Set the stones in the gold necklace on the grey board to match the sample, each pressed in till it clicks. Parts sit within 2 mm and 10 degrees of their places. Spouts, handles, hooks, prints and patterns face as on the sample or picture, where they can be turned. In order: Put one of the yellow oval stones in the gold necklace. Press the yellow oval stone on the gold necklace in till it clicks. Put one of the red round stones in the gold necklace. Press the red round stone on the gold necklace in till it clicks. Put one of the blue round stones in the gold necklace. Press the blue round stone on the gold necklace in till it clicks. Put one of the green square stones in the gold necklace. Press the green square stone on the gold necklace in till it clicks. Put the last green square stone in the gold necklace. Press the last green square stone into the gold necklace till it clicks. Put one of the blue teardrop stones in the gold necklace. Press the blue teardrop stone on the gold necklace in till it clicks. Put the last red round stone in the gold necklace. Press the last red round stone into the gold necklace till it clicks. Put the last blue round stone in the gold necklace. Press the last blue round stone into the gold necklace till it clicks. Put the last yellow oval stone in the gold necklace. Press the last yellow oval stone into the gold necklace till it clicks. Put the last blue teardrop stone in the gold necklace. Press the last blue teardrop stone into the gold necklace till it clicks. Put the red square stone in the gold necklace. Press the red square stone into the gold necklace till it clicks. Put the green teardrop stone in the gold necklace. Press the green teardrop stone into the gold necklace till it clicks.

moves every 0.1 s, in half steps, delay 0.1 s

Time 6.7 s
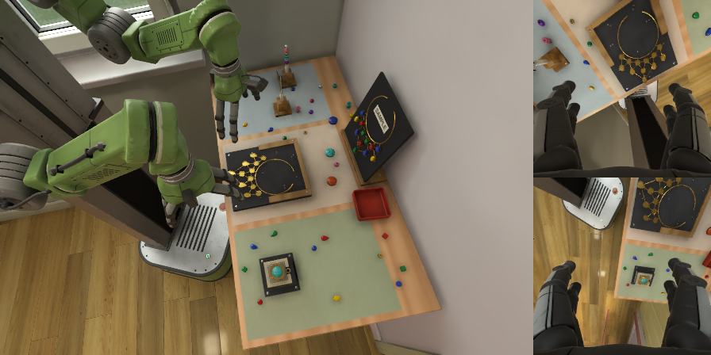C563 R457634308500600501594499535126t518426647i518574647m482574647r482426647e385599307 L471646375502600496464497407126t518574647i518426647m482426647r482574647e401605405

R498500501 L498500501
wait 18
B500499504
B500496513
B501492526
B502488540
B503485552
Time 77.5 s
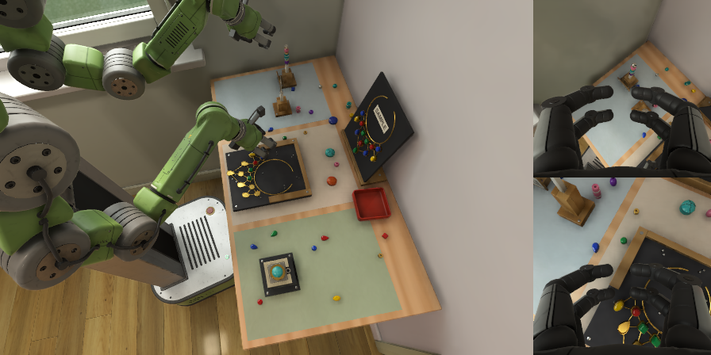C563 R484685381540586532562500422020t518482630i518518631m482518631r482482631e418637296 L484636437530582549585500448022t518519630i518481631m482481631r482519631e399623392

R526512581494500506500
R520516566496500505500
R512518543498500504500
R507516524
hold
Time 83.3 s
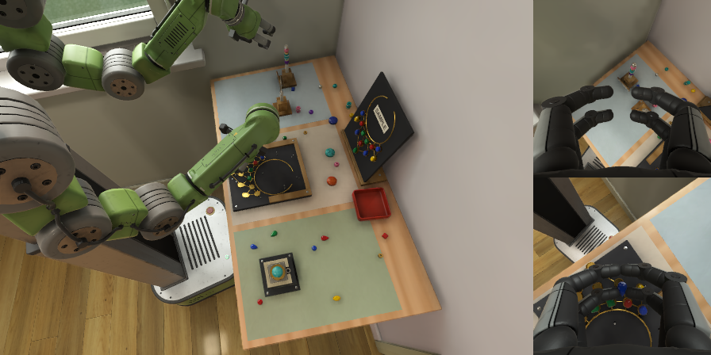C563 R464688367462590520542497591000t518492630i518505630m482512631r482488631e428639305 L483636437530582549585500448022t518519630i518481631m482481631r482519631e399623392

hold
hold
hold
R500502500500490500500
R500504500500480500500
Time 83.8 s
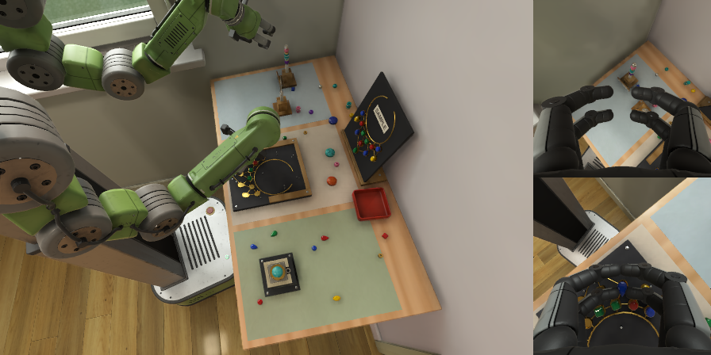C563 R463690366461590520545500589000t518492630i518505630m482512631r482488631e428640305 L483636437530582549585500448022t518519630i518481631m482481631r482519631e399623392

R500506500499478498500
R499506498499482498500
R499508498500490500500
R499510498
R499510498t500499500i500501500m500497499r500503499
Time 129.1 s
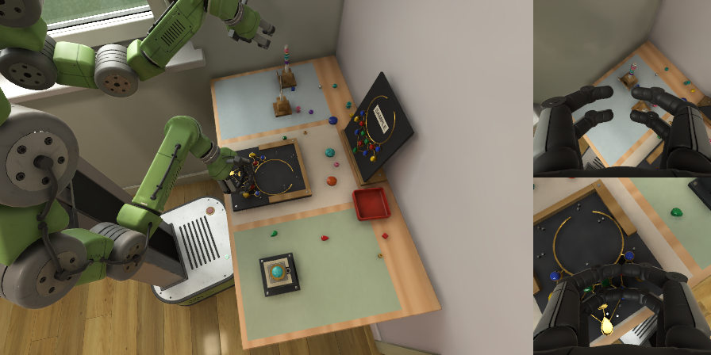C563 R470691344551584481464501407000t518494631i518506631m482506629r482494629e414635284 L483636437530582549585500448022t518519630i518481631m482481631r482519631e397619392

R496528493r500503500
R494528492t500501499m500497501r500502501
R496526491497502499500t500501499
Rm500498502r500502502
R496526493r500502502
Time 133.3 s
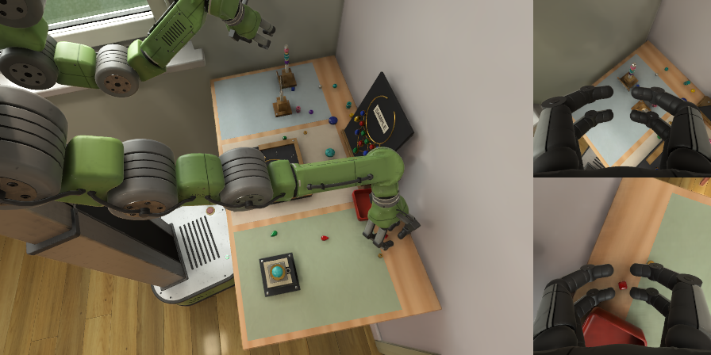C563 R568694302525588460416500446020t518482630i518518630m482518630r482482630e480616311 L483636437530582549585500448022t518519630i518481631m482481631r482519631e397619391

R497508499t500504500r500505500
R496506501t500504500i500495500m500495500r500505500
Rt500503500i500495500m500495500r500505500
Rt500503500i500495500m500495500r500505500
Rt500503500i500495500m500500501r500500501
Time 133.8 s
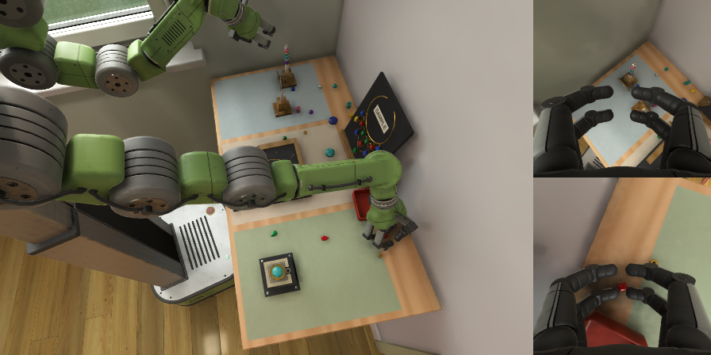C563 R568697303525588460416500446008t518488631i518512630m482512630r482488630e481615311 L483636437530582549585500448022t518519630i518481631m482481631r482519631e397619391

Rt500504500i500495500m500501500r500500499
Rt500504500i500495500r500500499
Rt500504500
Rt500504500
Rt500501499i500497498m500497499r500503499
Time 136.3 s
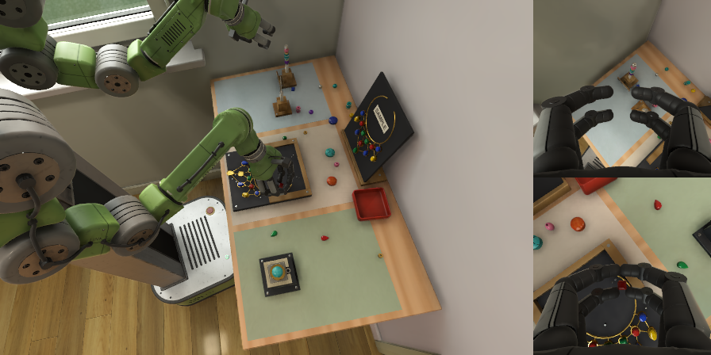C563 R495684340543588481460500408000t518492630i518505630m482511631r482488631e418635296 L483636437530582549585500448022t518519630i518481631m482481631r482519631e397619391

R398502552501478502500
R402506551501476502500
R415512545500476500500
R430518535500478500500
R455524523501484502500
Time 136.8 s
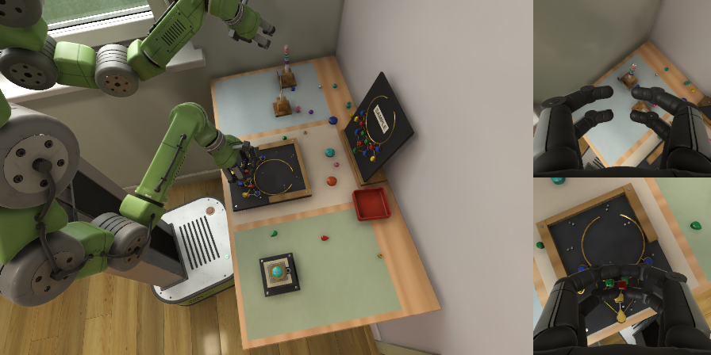C563 R471685353547588490480500402000t518492630i518505630m482511631r482488631e414634288 L483636437530582549585500448022t518519630i518481631m482481631r482519631e397619392

R479526512
R493516504
hold
hold
R497500499500498500500
hold
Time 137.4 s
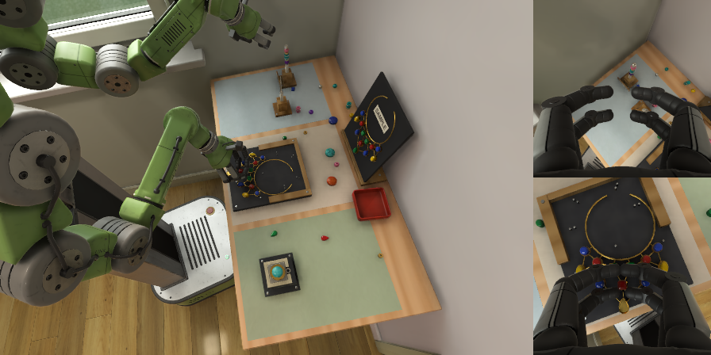C563 R467689355546588493485500401000t518492630i518505630m482511631r482488631e415635286 L483636437530582549585500448022t518519630i518481631m482481631r482519631e397619392

hold
R496506498
R496512498
R496514498
R497512499
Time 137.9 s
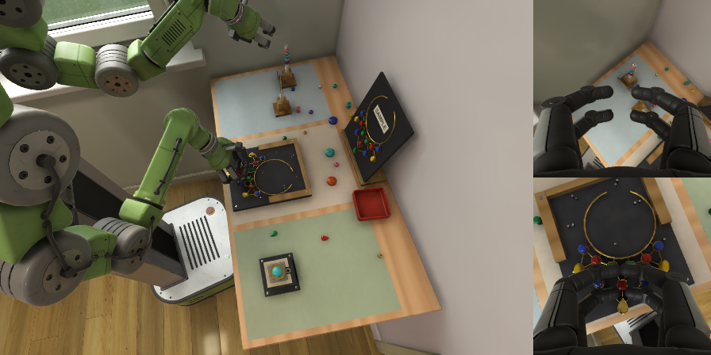C563 R467691355547588493486500401000t518492630i518505630m482511631r482488631e415635286 L483636437530582549585500448022t518519630i518481631m482481631r482519631e397619392

R497508499t500499499i500501499m500498498r500503498
R497504499t500495500i500507500m500501499r500499499
Rt500493500i500510500m500503499r500497499
R500500500t500494501i500509501m500503500
hold
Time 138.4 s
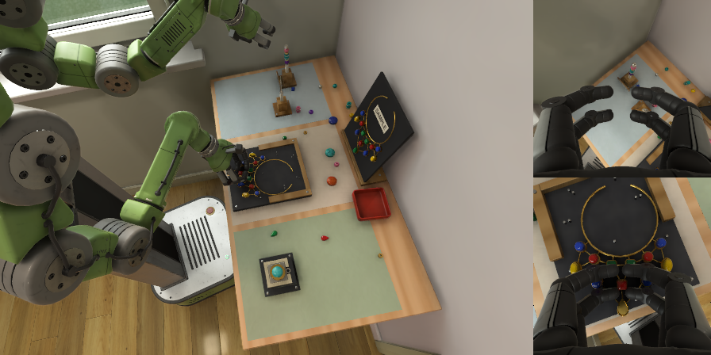C563 R467693355547588493486500401006t518488630i518510630m482512630r482488630e415636286 L483636437530582549585500448022t518519630i518481631m482481631r482519631e397619392

R499496498
R497490499t500501500
R497486499t500501500
R499486498
R499490498
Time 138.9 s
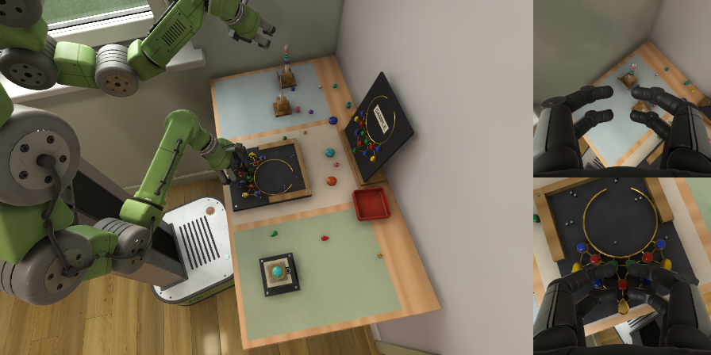C563 R467691355547588493486500401014t518485631i518515630m482514631r482485630e415635286 L483636437530582549585500448022t518519630i518481631m482481631r482519631e397619392

hold
hold
hold
R508498497499500496500t500505500i500495500m500495500r500505500
R517496496499500491500
R512498497499500488500i500495500m500495500
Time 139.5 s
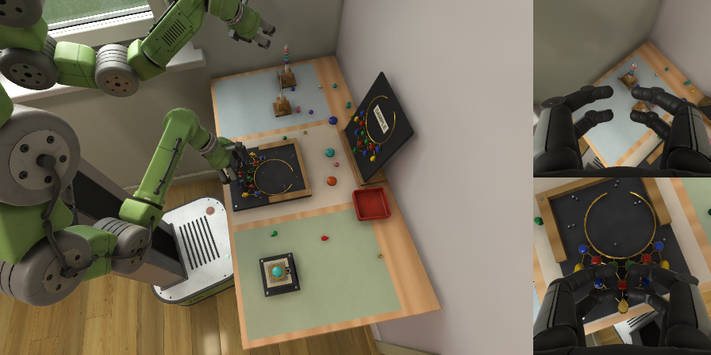C563 R467690355547588493486500401012t518486631i518515631m482514631r482486630e415635286 L483636437530582549585500448022t518519630i518481631m482481631r482519631e397619392

R502500499499500488500t500504500i500495500m500495500r500505500
R497504499499500491500i500495500m500495500r500505500
R499508498t500504500i500495500m500495500r500505500
R499512498t500502500i500498500m500499500r500501500
R498518497t500503497i500494496m500494497r500506497
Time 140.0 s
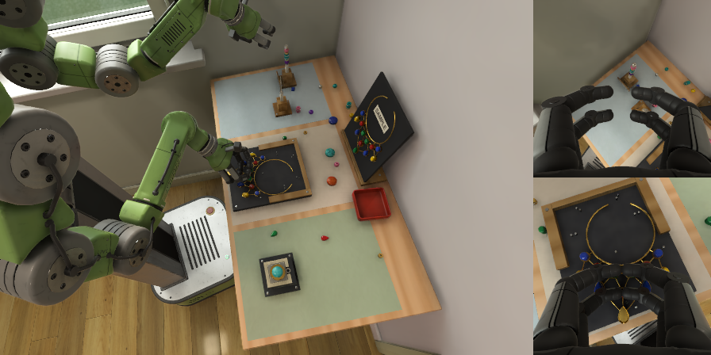C563 R469690355554584492486500401000t518493631i518507631m482506630r482493630e415635286 L483636437530582549585500448022t518519630i518481631m482481631r482519631e397619392

R498524494t500505496i500492495m500492496r500508496
R498528494t500501499i500497498m500497500r500503500
R498528494r500502501
Rm500498502
Rt500501499r500501502
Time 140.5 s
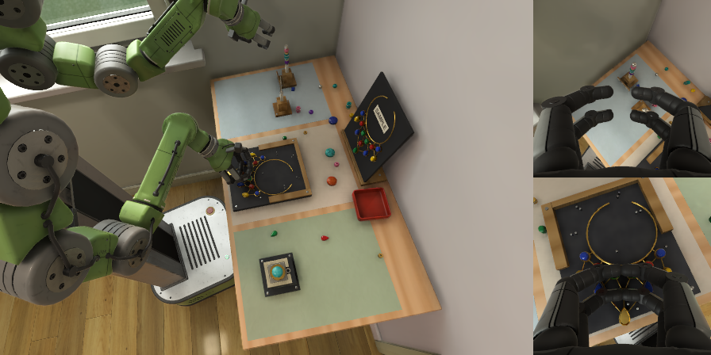C563 R470691355554584493486501401000t518493630i518506630m482506627r482494627e415636286 L483636436530582549585500448022t518519630i518481631m482481631r482519631e397619391

Rr500501502
hold
Rm500498503r500500502
R496522493
R496508493m500499503
R497492492497502499500i500498499r500500502
R503480486499508498500t500498499i500501499m500504502r500497502
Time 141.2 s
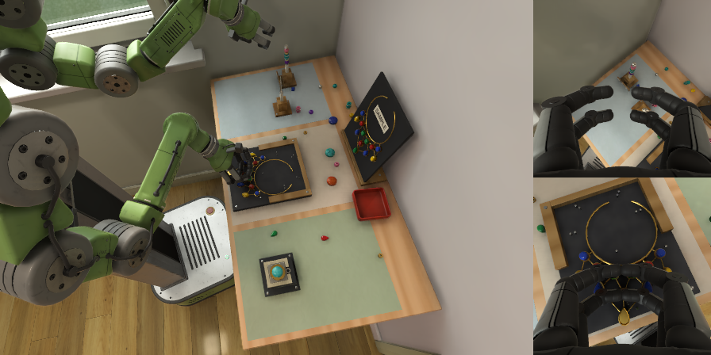C563 R470691355553584493486501401000t518493630i518506630m482505627r482493627e415636286 L483636437530582549585500448022t518519630i518481631m482481631r482519631e397619392

R509472477499518498500t500493501i500508501m500510502r500491502
R517476460500534500500t500489502i500512501m500513501r500488501
R524482446501552502500t500491501
R527488436502564503500i500506500
R529492432502568503500t500499499m500502500r500498500
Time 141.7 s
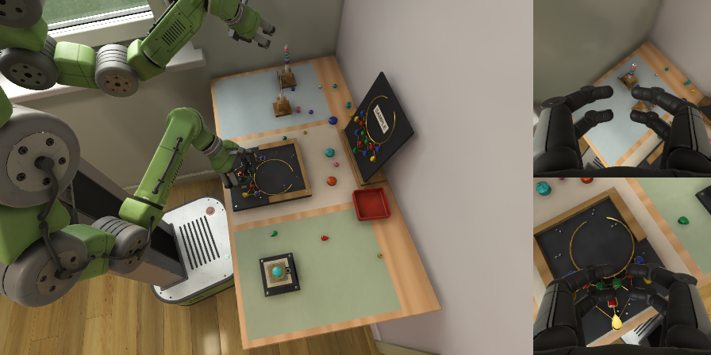C563 R473686347549585481463500407016t518483632i518516631m482517630r482483630e414634287 L483636437530582549585500448022t518519630i518481631m482481631r482519631e397619392

R529494432502570503500
R528496433502572503500m500499500r500501500
R526498434502572503500
R526502434502572503500
R526502434503572501500m500499500r500501500
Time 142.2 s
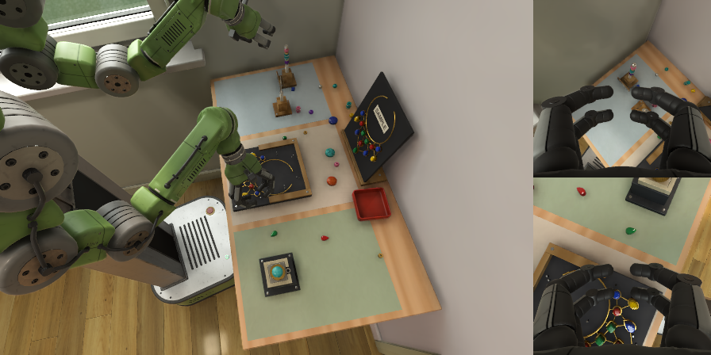C563 R480685328526587459415500447020t518482631i518518631m482519631r482481630e416633294 L483636437530582549585500448022t518519630i518481631m482481631r482519631e397619392

R524504436503570501500
R524506438504568499500
R523508441504566499500
R520512448503558501500
R517514457502548499500
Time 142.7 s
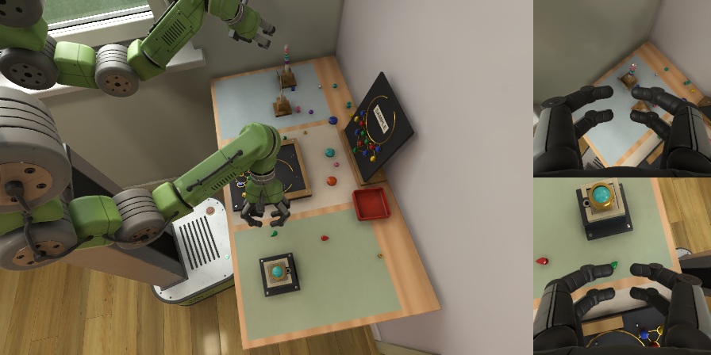C563 R486687312496589455400500508020t518482631i518518631m482518630r482482630e423633300 L483636437530582549585500448022t518519630i518481631m482481631r482519631e397619391

R512514471502532499500
R507514481502518499500
R503510491499508498500
R501502497499502498500
hold
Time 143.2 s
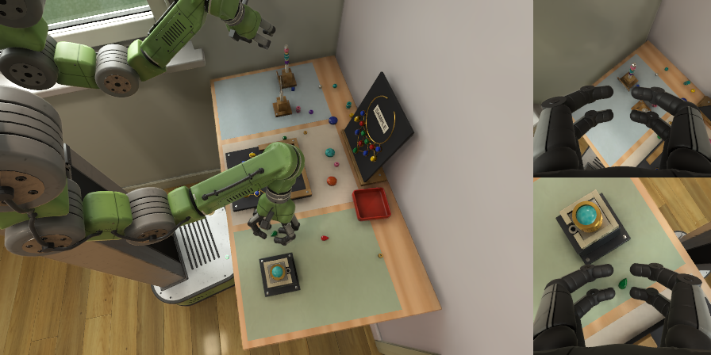C563 R489691305484590459406500535020t518482631i518518631m482518630r482482630e427634301 L483636437530582549585500448022t518519630i518481631m482481631r482519631e397619391

hold
R497512502500504500500
R497524502500510500500
R496526501
R497522499t500502500i500497500m500497500r500502500
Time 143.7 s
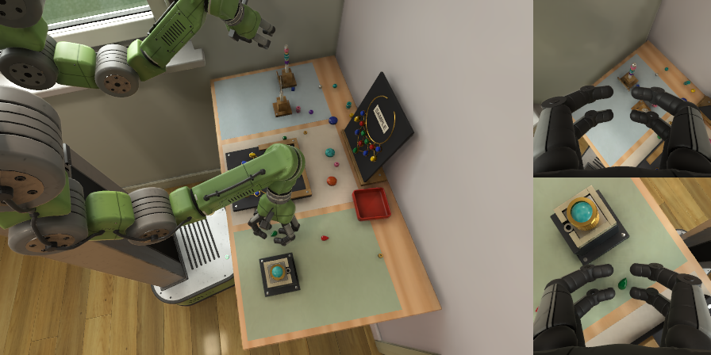C563 R489693305483590459408500538020t518482631i518518631m482518630r482482630e428635301 L483636437530582549585500448022t518519630i518481631m482481631r482519631e397619391

R497516499t500505500i500495500m500495500r500505500
R500510500i500495500
R498506501t500504500i500495500m500495500r500505500
Rt500503500i500495500m500495500r500505500
Rt500503500i500495500m500495500r500505500
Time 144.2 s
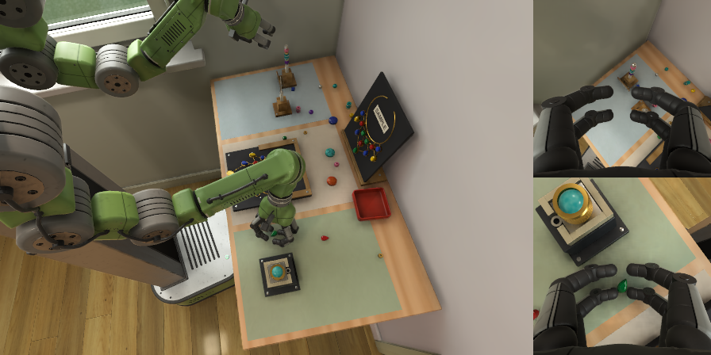C563 R489697305483590460408500539010t518487631i518513631m482513630r482487630e428637301 L483636437530582549585500448022t518519630i518481631m482481631r482519631e397619391

Rt500503500i500495500m500500501r500500501
Rt500504500i500495500m500500499r500499500
R498502497t500504500i500496500
Rt500504500i500497500
Rt500499500i500499499r500501500
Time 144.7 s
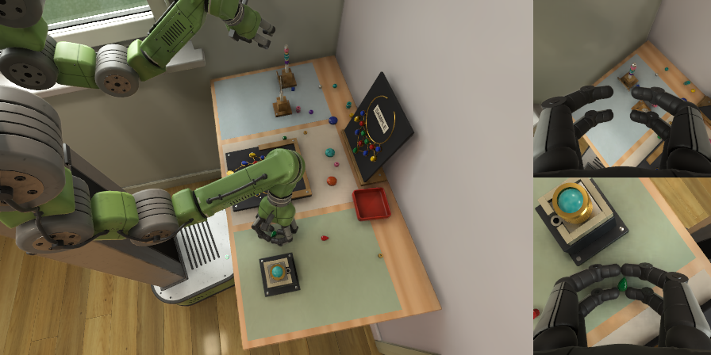C563 R489697305483590460408500539000t518492631i518506631m482512630r482488630e428637301 L483636437530582549585500448022t518519630i518481631m482481631r482519631e397619391

Rt500501498i500496497m500497499r500503499
hold
R497498499t500507495i500489493m500489494r500511494
R493484507500492500500t500503498i500494497m500494497r500506497
R487470516500480500500t500501500i500498499m500497499r500503499
R478466532500462500500
R470470542500446500500t500500499i500499499
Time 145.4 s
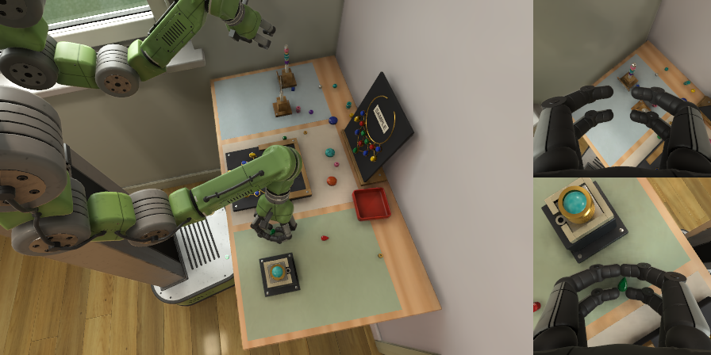C563 R488694307486590459406500533000t518492630i518504630m482512630r482488630e426636301 L484636437530582549585500448022t518519630i518481631m482481631r482519631e397619391

R466474549500434500500
R465480552500428500500
R466484554500426500500i500498499
R465488555500428500500t500502500
R465490555501428502500
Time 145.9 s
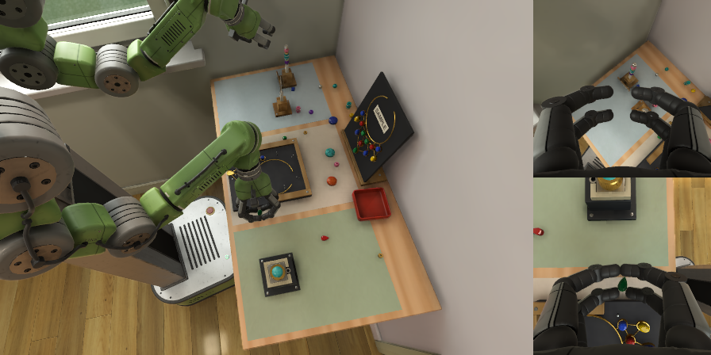C563 R480688320512590457403500474000t518491630i518505630m482512631r482488631e416635295 L483636437530582549585500448022t518519630i518481631m482481631r482519631e397619391

R463492556501428502500
R464494558500428500500
R462496559500428500500
R461496560501428502500
R461498560501426502500
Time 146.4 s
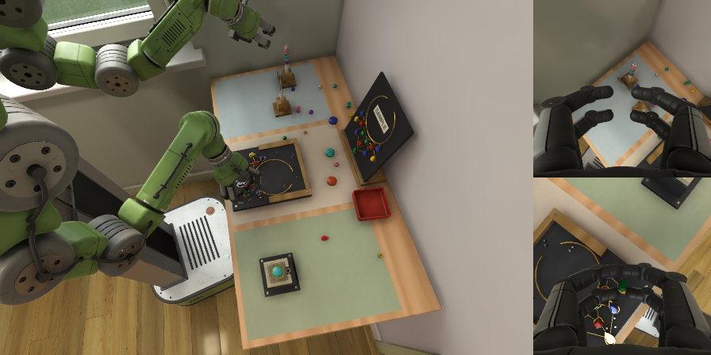C563 R472686336536589473440500420000t518492630i518505630m482512631r482488631e412634285 L483636437530582549585500448022t518519630i518481631m482481631r482519631e397619392

R459502561501428502500
R459504561501430502500
R462508554503438501500
R466512547503448501500
R476514533501464502500
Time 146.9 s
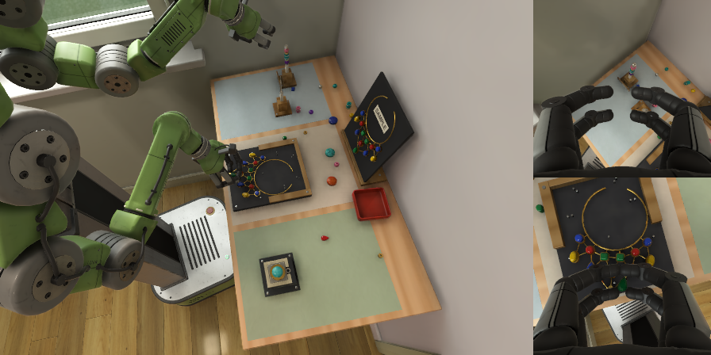C563 R462687352544590499500499400000t518492630i518505630m482512631r482488631e413634279 L483636437530582549585500448022t518519630i518481631m482481631r482519631e397619392

R485516520501480502500
R491512508501492502500
hold
hold
hold
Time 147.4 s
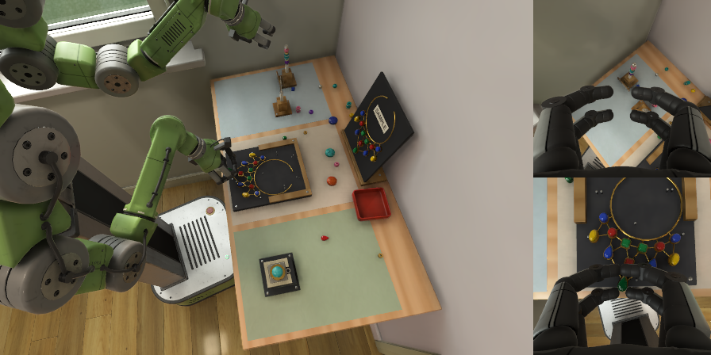C563 R458690358543590508518500402000t518492630i518505630m482512631r482488631e414635278 L483636437530582549585500448022t518519630i518481631m482481631r482519631e397619392

hold
R499506498
R499512498
R500514500
R498512501
R497508499t500499500i500501500m500498499r500501499
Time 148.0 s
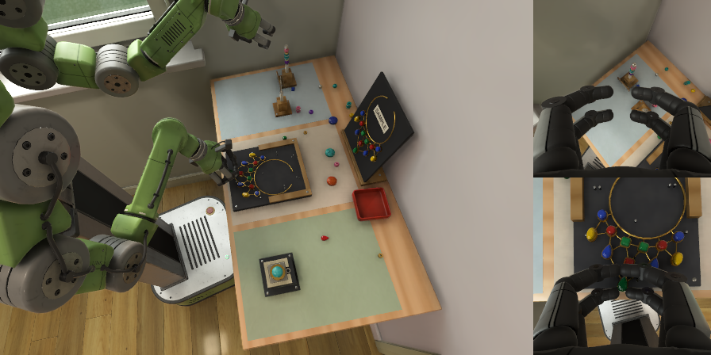C563 R458692358543590508518500402000t518492630i518505630m482512631r482488631e414635278 L483636437530582549585500448022t518519630i518481631m482481631r482519631e397619392

R499504498t500495500i500506500m500501500r500499500
R499502498t500493501i500510501m500503500r500497500
Rt500494500m500504500r500496500
Ri500506500m500503500r500497500
R497498499
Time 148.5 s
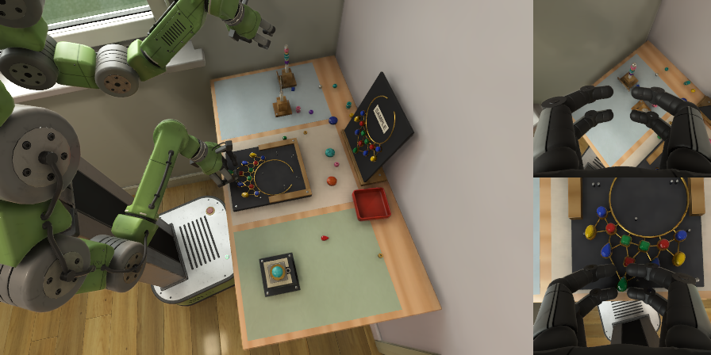C563 R458693357543590508518500402013t518485631i518514631m482515631r482485630e414635278 L483636437530582549585500448022t518519630i518481631m482481631r482519631e397619392

R497492499
R499486498
R500486500
R500488500
hold
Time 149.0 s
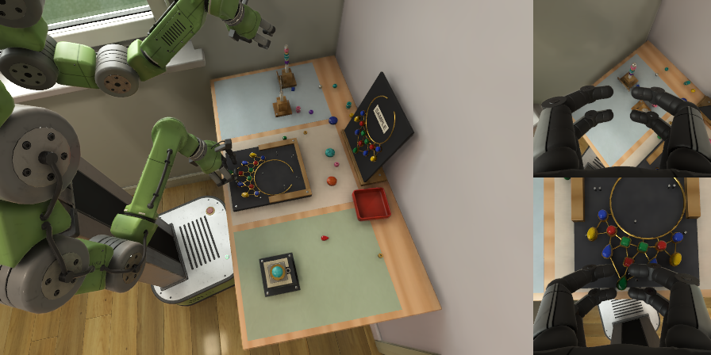C563 R458691358543590508518500402015t518484630i518516630m482516631r482484631e414635278 L483636437530582549585500448022t518519630i518481631m482481631r482519631e397619392

hold
hold
R510498501502500492500t500506500i500495500m500495500r500505500
R518496502503500486500
R514496503503500483500m500495500r500505500
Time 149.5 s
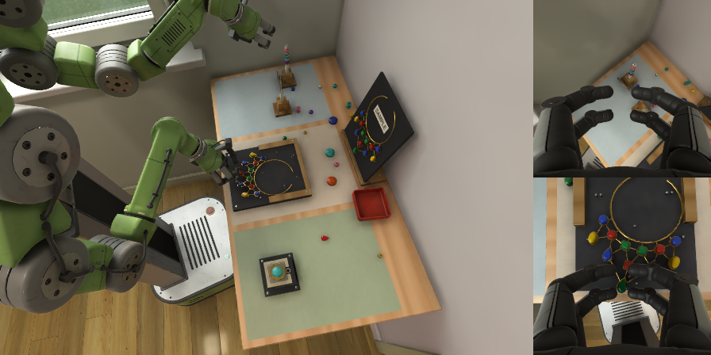C563 R460690358546588508518500402010t518487630i518514630m482514631r482486631e414635277 L483636437530582549585500448022t518519630i518481631m482481631r482519631e397619392

R504498502503500483500t500503500i500495500m500495500r500505500
R499504498502500489500t500503500i500495500m500495500r500505500
R499510498t500503500i500495500m500495500r500505500
R499512498t500504500i500495500m500496500r500505500
R499516496t500499500i500499500m500499500r500501500
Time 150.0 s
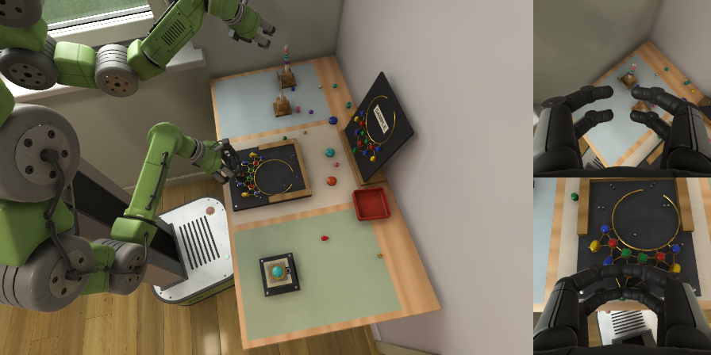C563 R461690358554584510518501402000t518493631i518507631m482507630r482493630e415635276 L483636437530582549585500448022t518519630i518481631m482481631r482519631e397619392

R501522494t500503498i500493496m500493497r500507497
R500526493t500502498i500496497m500496499r500504498
R500524493t500507495i500489493m500490496r500511495
R499524491t500504498i500495497m500495500r500506499
Rt500501500i500498499m500497502r500504501
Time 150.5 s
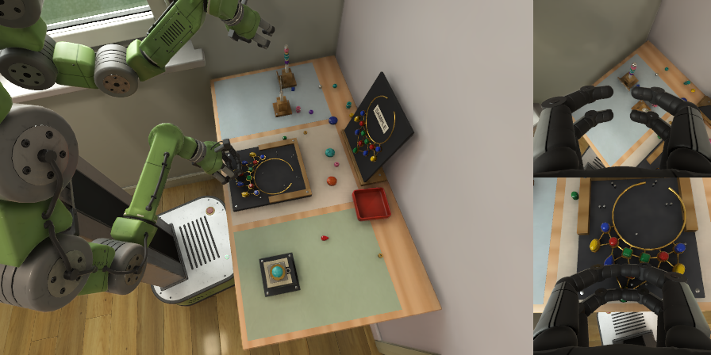C563 R462691359554584511518501402000t518493630i518505630m482505627r482493628e415636276 L483636437530582549585500448022t518519630i518481631m482481631r482519631e397619391

Rt500501500m500498502r500503501
Rt500501499
Ri500498499
Rm500499502
R499516491r500502501
R497510492
R497504492t500501499
R496498493
R497494495r500502500
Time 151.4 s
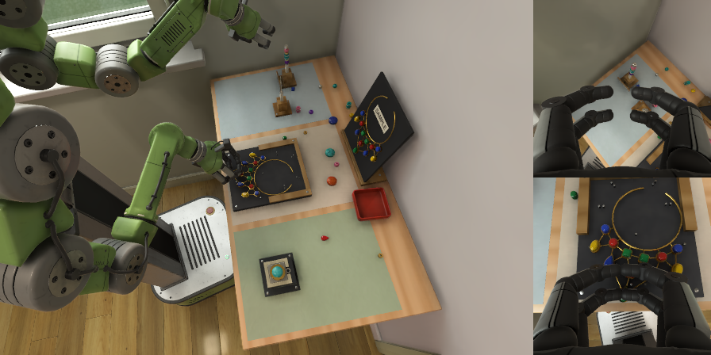C563 R461691359553584510518501402000t518493630i518505630m482505628r482493629e415636276 L483636437530582549585500448022t518519630i518481631m482481631r482519631e397619392

R498490497i500499499m500499500r500502499
R499476496t500496500i500505500m500505500r500496500
R503460493t500486501i500515501m500516501r500485501
R512440482t500481501i500521501m500522501r500479501
R522426468t500484501i500518500r500482500
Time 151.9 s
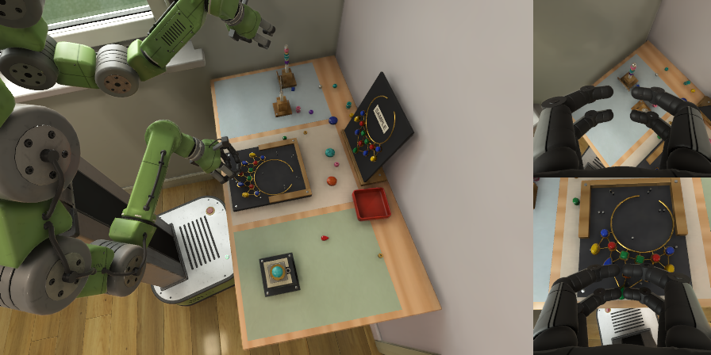C563 R462686357554584510518500402007t518487630i518510630m482511630r482489630e414634275 L483636437530582549585500448022t518519630i518481631m482481631r482519631e397619392

R530420458
R534424453r500496500
R533438456
R531454460t500500499
R522478471m500499500r500501500
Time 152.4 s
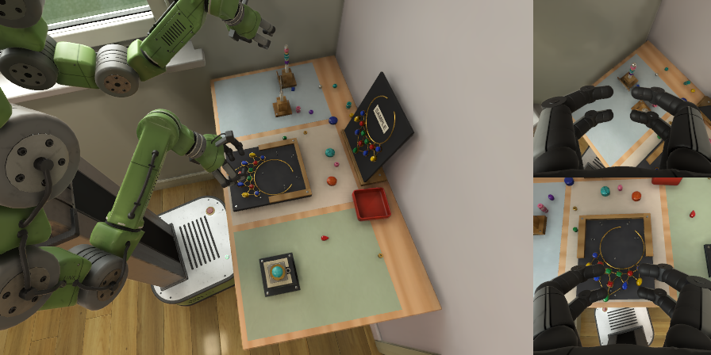C563 R469667347553584511518501402040t518471631i518528630m482529631r482471631e408629271 L483636437530582549585500448022t518519630i518481631m482481631r482519631e397619392

R514498481
hold
hold
hold
R499500498
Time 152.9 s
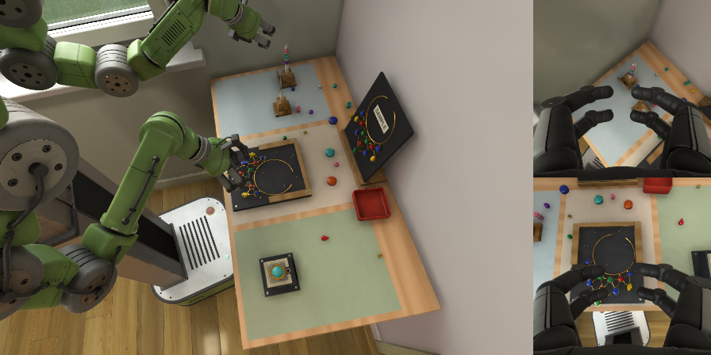C563 R473665343554584510518500402041t518472630i518528630m482528631r482472631e404628270 L483636437530582549585500448022t518519630i518481631m482481631r482519631e397619392

hold
hold
hold
hold
hold
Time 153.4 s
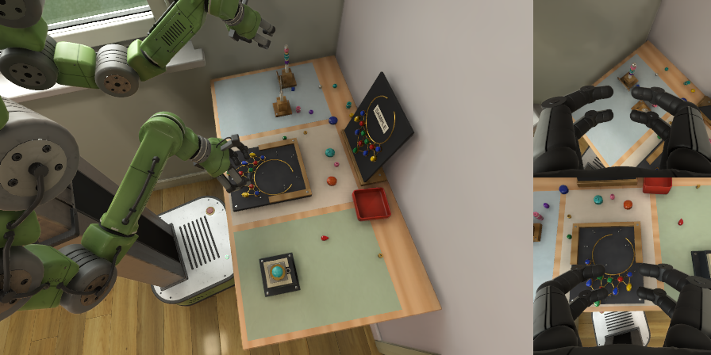C563 R473665343554584510518500402041t518472630i518528630m482528631r482472631e404628270 L483636437530582549585500448022t518519630i518481631m482481631r482519631e397619392

hold
hold
hold
hold
hold
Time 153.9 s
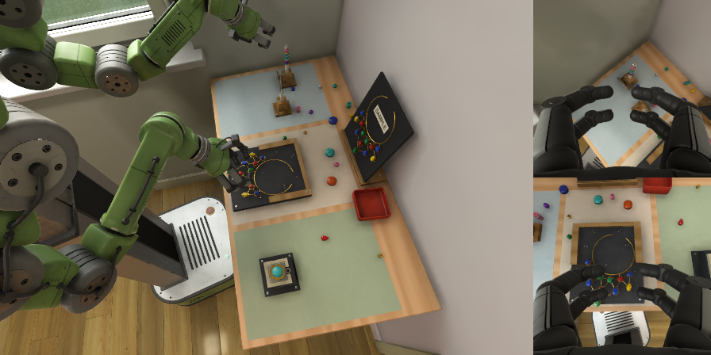C563 R473665343554584510518500402041t518472630i518528630m482528631r482472631e404628270 L483636437530582549585500448022t518519630i518481631m482481631r482519631e397619392

done
